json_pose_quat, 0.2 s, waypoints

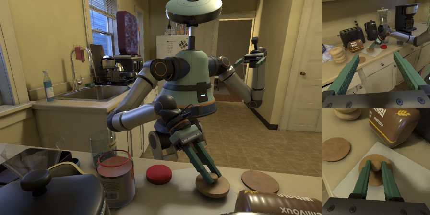R 529 -366 50, 76 10 -64, 13 -99 0, 24. L 312 79 295, 28 -94 -20, -96 -28 -3, 80. Camera 776 -687 348, -79 53 -29, 56 83 0
{"right": {"position": [0.529, -0.366, 0.050], "rotation": [0.026, -0.903, -0.057, -0.424], "gripper": 0.024}, "left": {"position": [0.312, 0.079, 0.295], "rotation": [0.368, 0.615, -0.473, 0.512], "gripper": 0.080}}

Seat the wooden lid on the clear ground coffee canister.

{"right": {"position": [0.515, -0.375, 0.075], "rotation": [0.023, -0.904, -0.049, -0.424], "gripper": 0.000}, "left": {"position": [0.311, 0.079, 0.295]}}
